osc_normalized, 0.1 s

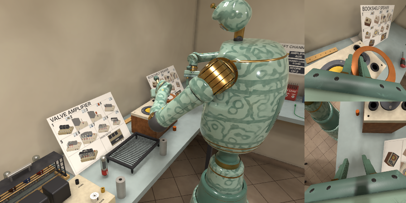R 397 -393 208, -10 32 -94, 96 29 0, 41. L 501 -102 215, 58 -59 -56, -71 -70 0, 19. Base. Camera -174 987 735, 50 -77 -40, -84 -55 0

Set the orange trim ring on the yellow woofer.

[0.000, 0.000, 0.000, 0.000, 0.000, 0.000, 0.26, 0.000, 0.000, 0.000, 0.000, 0.000, 0.000, 0.77, -0.001, 0.042, 0.000]
